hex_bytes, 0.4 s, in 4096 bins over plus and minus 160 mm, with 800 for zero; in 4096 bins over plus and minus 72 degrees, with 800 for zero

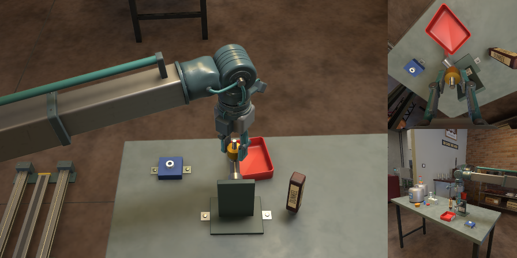R 39 772 671, 0 100 0, 80 0 -60, 31. Base. Camera 919, -5 72 69, 100 7 0

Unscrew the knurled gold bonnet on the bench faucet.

8008008007FE80036BFEB800800800
